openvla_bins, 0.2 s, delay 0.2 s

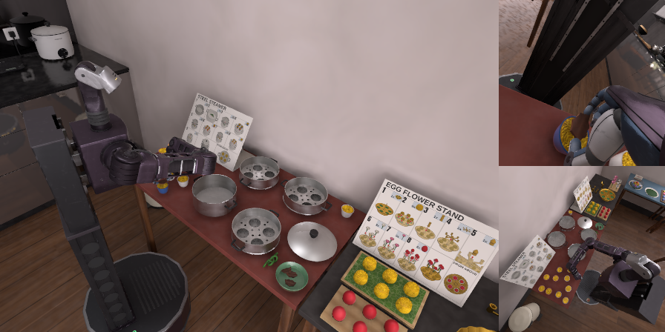R -408 78 1474, -3 79 61, -86 29 -42, 24, tips 13 14 91, 13 64 91, 5 37 58, -8 34 52, -18 34 47. Base. Camera 1044, 4 -79 -61

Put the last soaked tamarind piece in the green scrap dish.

143 136 111 127 150 146 63 128 128 128 128 128 128 128 128 128 128 128 128 128 128 128 128 128 128
